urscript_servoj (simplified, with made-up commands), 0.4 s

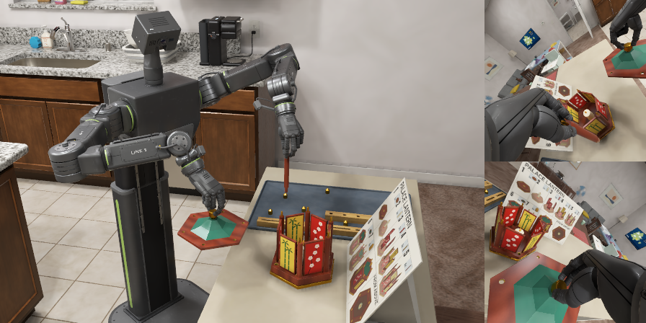R joints 91 54 -84 111 65 -71 52, 551 -180 251, 0 0 -100, 99 17 0, 15, tips 15 24 105, 18 52 105, 4 52 106, -8 34 56, -18 33 50. L joints 122 40 -112 101 94 -54 34, 561 108 328, 0 -1 -100, -88 47 0, 8, tips 13 -27 106, 17 -48 107, 3 -47 105, -8 -34 56, -18 -33 50. Torso joints 770. Base. Camera 1498 -970 979, -65 62 -43, 70 72 -2
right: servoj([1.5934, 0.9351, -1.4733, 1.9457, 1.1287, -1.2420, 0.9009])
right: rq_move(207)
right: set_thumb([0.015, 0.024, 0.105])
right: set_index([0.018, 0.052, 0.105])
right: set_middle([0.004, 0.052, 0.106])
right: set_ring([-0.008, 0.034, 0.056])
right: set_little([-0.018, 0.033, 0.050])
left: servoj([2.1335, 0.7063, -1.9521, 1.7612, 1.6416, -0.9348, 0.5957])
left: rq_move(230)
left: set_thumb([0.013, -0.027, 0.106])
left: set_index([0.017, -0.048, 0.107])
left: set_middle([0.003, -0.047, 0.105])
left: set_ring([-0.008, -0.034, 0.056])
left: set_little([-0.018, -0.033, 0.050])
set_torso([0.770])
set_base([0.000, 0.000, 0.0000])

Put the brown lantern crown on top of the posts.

right: servoj([1.5940, 0.9366, -1.4727, 1.9484, 1.1292, -1.2426, 0.9019])
right: rq_move(254)
right: set_thumb([0.015, 0.041, 0.099])
right: set_index([0.018, 0.044, 0.104])
right: set_middle([0.004, 0.043, 0.102])
right: set_ring([-0.008, 0.034, 0.055])
right: set_little([-0.017, 0.033, 0.050])
left: servoj([2.0650, 0.3472, -1.9461, 1.4260, 1.6437, -0.9167, 0.7298])
left: rq_move(255)
left: set_thumb([0.013, -0.036, 0.103])
left: set_index([0.016, -0.045, 0.106])
left: set_middle([0.003, -0.042, 0.102])
set_base([0.000, 0.000, 0.0002])
